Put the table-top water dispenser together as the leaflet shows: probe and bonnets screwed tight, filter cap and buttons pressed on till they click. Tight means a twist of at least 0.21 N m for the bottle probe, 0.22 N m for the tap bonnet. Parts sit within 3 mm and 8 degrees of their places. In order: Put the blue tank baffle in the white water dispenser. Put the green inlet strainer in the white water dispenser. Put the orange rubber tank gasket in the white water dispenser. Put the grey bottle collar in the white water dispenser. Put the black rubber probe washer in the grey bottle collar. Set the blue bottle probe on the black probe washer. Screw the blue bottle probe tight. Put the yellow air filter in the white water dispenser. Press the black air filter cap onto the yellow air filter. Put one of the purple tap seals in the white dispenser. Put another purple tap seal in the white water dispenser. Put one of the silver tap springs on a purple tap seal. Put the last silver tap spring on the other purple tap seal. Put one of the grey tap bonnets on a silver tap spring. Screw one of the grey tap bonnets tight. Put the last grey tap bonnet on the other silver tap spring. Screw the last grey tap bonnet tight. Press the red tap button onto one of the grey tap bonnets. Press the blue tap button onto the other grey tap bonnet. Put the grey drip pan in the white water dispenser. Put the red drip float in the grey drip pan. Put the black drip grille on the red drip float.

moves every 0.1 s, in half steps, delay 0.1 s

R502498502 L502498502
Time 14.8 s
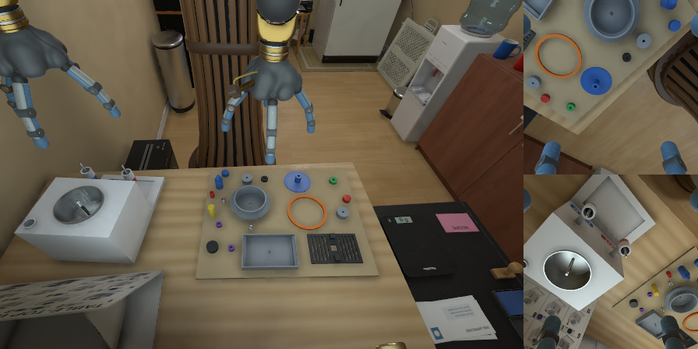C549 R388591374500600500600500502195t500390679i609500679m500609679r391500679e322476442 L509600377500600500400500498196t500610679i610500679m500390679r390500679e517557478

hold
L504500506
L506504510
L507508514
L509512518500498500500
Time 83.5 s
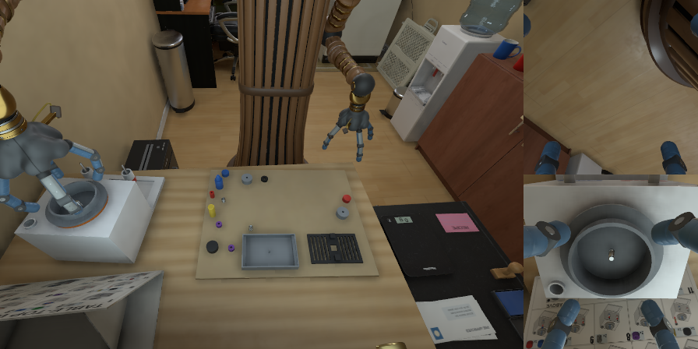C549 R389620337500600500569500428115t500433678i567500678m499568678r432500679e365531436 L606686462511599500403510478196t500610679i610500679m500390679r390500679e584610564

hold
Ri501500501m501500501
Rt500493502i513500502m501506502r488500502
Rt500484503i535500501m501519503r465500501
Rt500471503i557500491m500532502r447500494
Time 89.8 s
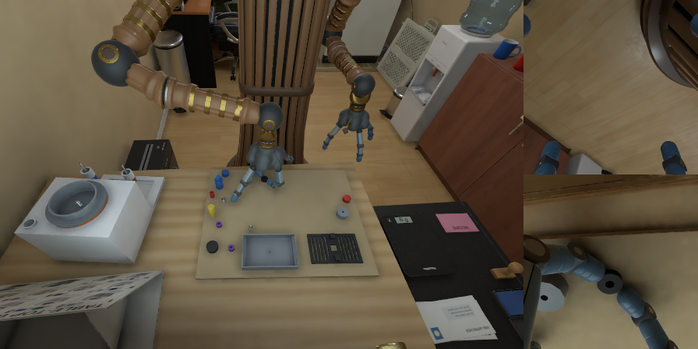C549 R510676394500600500569500428025t500478662i642500661m500523662r355500658e411577406 L606686462510599500403510478196t500610679i610500679m500390679r390500679e584609564

Rt500501501m500496501
Rt500501499i503500497m500498498r500501500
Rt500502497i499500500m500496496r504500503
Ri496500503r508500506
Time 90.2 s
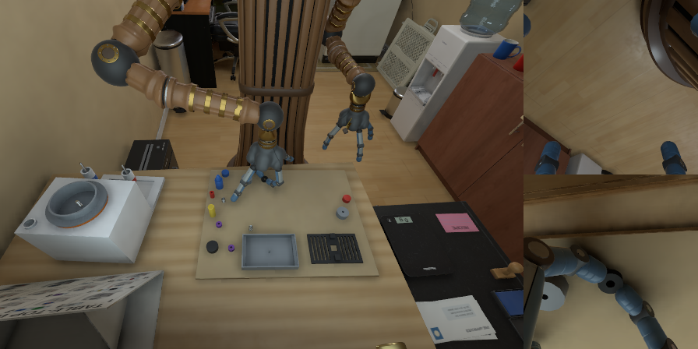C549 R510676394500600500569500428021t500480663i642500661m500520663r355500658e411577406 L606686462510599500403510478196t500610679i610500679m500390679r390500679e584609564

Rt500504498i495500504m500495497r509500507
R500488502i497500502m500495498r506500504
R500472502i499500501r504500503
R486456503
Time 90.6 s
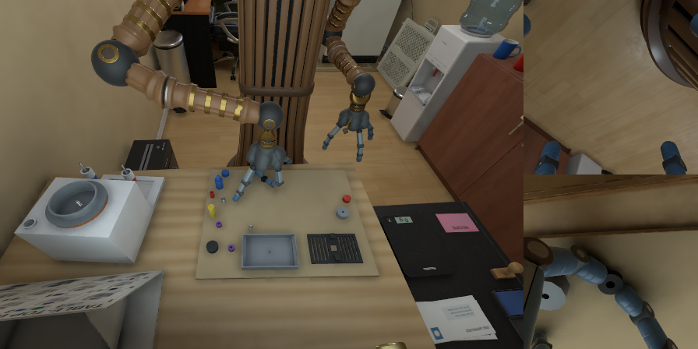C549 R510675394500600499569500428020t500481662i633500668m500520662r366500668e411577405 L606686462511599500403510478196t500610679i610500679m500390679r390500679e584609564

R468444507
R444442510i500500499r497500498
R423448511e429452529
R411460514e420448539
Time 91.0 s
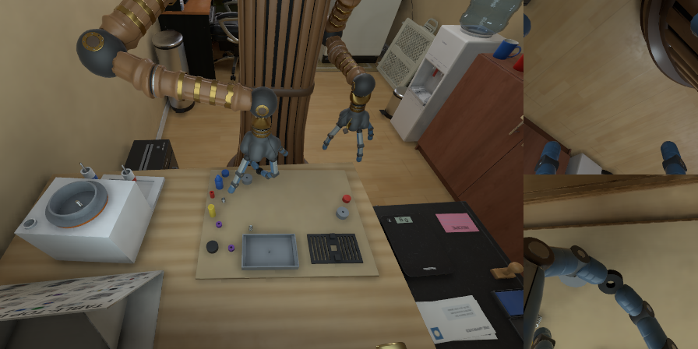C549 R503664395500600499569499428019t500481662i633500669m500520663r371500671e402570408 L606686462510599500403510478196t500610679i610500679m500390679r390500679e584609564

R405472514e420452551
R409490514e428462555
R417506513e440470554
R440520510
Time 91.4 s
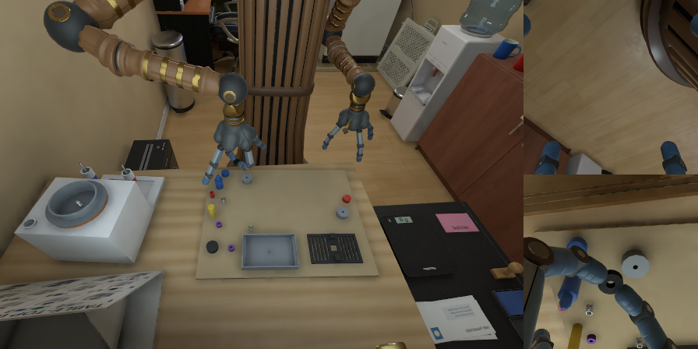C549 R482658398501600499569499428019t500481662i626500673m500520663r369500670e384560419 L606686462510599500403510478196t500610679i610500679m500390679r390500679e584609564

R466528505
R488522504
R498508502
hold
